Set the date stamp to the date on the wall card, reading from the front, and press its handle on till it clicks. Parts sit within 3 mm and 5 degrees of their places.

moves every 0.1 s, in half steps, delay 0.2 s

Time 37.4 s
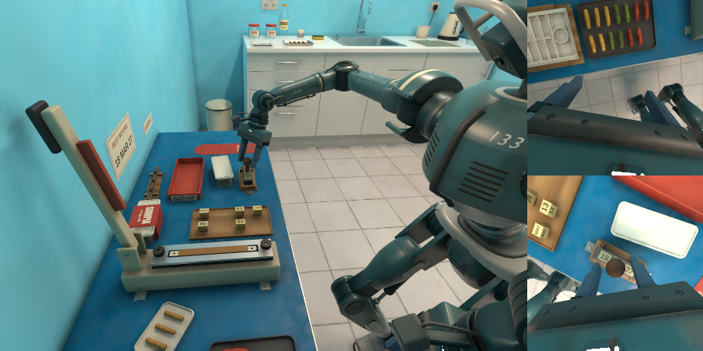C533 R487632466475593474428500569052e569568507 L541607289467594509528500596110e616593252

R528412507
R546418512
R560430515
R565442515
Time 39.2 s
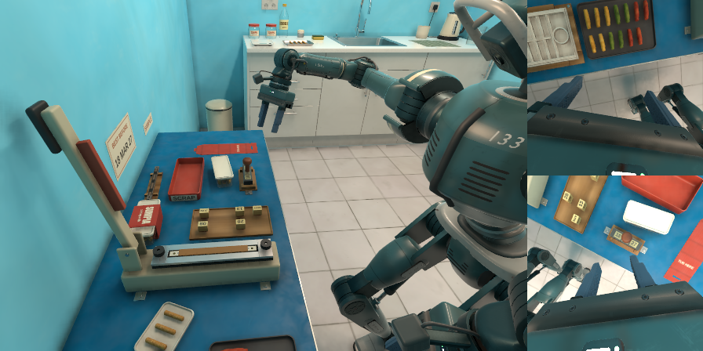C533 R504602471475593474428500569052e585567512 L541607289467594509528500596110e616592252

hold
hold
hold
hold
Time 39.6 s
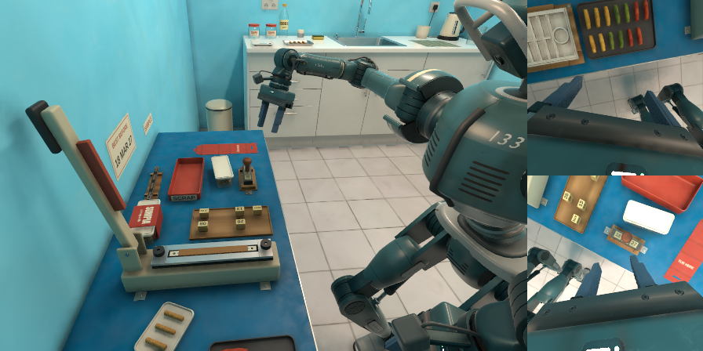C533 R504602471475593474428500569052e585567512 L541607289467594509528500596110e616592252

hold
hold
hold
hold
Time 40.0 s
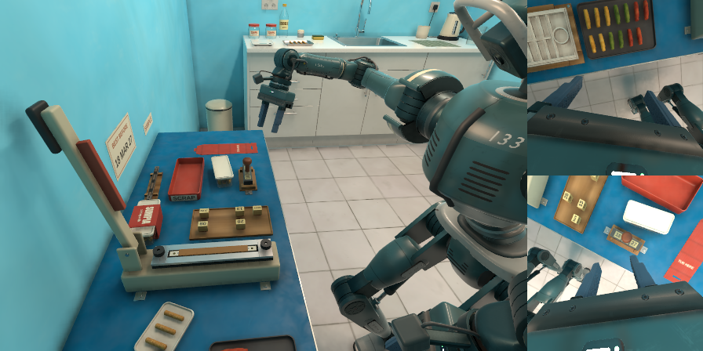C533 R504602471475593474428500569052e585567512 L541607289467594509528500596110e616592252

done
